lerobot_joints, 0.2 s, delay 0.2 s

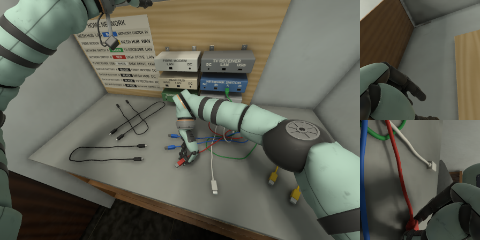R joints 112 6 -87 47 -99 142 -49, 434 108 14, -41 36 -83, -66 -76 0, 4, tips 13 28 105, 13 52 106, 5 36 62. L joints 100 86 -46 100 95 -22 -30, 655 215 431, 96 -14 -25, -3 83 -56, 16, tips 13 -19 105, 13 -59 106, 5 -37 62. Torso joints 114. Base. Head 17 27. Camera 246 28 415, 67 25 -70, 27 -96 -9
{"right_j1.pos": 111.5, "right_j2.pos": 6.1, "right_j3.pos": -87.0, "right_j4.pos": 47.5, "right_j5.pos": -98.7, "right_j6.pos": 141.7, "right_j7.pos": -48.9, "right_grip.pos": 5, "right_thumb_x.pos": 12.6, "right_thumb_y.pos": 27.7, "right_thumb_z.pos": 105.1, "right_index_x.pos": 12.8, "right_index_y.pos": 51.9, "right_index_z.pos": 106.0, "right_middle_x.pos": 4.8, "right_middle_y.pos": 36.5, "right_middle_z.pos": 62.1, "left_j1.pos": 100.0, "left_j2.pos": 85.6, "left_j3.pos": -46.3, "left_j4.pos": 99.5, "left_j5.pos": 95.2, "left_j6.pos": -22.1, "left_j7.pos": -30.2, "left_grip.pos": 20, "left_thumb_x.pos": 12.7, "left_thumb_y.pos": -19.3, "left_thumb_z.pos": 104.9, "left_index_x.pos": 12.9, "left_index_y.pos": -59.2, "left_index_z.pos": 105.8, "left_middle_x.pos": 5.2, "left_middle_y.pos": -36.8, "left_middle_z.pos": 62.2, "t1.pos": 114.1, "forward.pos": 0.0, "left.pos": 0.0, "turn_left.pos": 0.0, "pan.pos": 16.7, "tilt.pos": 27.3}

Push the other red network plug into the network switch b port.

{"right_j1.pos": 113.1, "right_j2.pos": 11.2, "right_j3.pos": -82.0, "right_j4.pos": 53.0, "right_j5.pos": -96.1, "right_j6.pos": 141.1, "right_j7.pos": -40.6, "right_grip.pos": 0, "right_thumb_x.pos": 13.7, "right_thumb_y.pos": 37.8, "right_thumb_z.pos": 101.1, "right_index_x.pos": 14.8, "right_index_y.pos": 40.8, "right_index_z.pos": 101.9, "right_middle_x.pos": 5.4, "right_middle_y.pos": 36.6, "right_middle_z.pos": 58.4, "left_j1.pos": 100.1, "left_j2.pos": 85.5, "left_j3.pos": -46.4, "left_j4.pos": 99.5, "left_j5.pos": 95.0, "left_j6.pos": -22.1, "left_j7.pos": -30.0, "left_grip.pos": 20, "left_thumb_x.pos": 12.6, "left_thumb_y.pos": -19.3, "left_thumb_z.pos": 104.9, "left_index_x.pos": 12.8, "left_index_y.pos": -59.9, "left_index_z.pos": 105.8, "left_middle_x.pos": 5.2, "left_middle_y.pos": -36.9, "left_middle_z.pos": 62.4, "t1.pos": 114.2, "forward.pos": 0.0, "left.pos": 0.0, "turn_left.pos": 0.0, "pan.pos": 16.7, "tilt.pos": 27.3}
